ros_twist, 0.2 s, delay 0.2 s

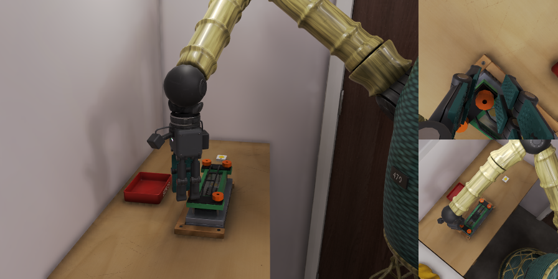R 643 -76 985, 1 1 -100, 25 -97 -1, 32. Camera 631 663 1364, -5 -94 -34, -100 5 1

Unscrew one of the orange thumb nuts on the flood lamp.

twist: {linear: {x: -0.004, y: -0.017, z: -0.001}, angular: {x: 0.00, y: 0.00, z: -0.86}}
gripper: {position: 0.032}
